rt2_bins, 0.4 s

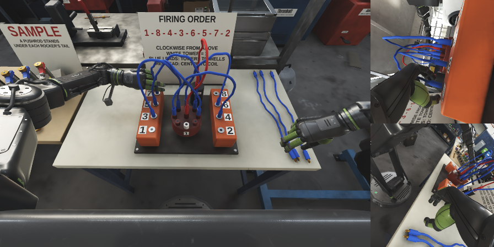R 295 -354 973, 0 0 -100, -1 100 0, 40, tips 15 19 124, 24 75 126, 6 75 125, -10 40 66, -21 39 60. L 566 110 969, 34 -78 -53, 58 62 -53, 41, tips 14 -18 124, 24 -74 125, 6 -74 126, -10 -41 66, -22 -40 59. Base. Head 0 57. Camera 92 -1 1428, 54 0 -84, 0 -100 0

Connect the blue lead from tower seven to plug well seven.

0 128 128 128 128 128 128 147 128 128 128 128 128 128 128 128 128 128 128 128 128 128 128 128 128 131 128 128 128 131 129 128 128 128 128 128 128 128 128 127 128 129 128 128 128 128 128 128 128 128
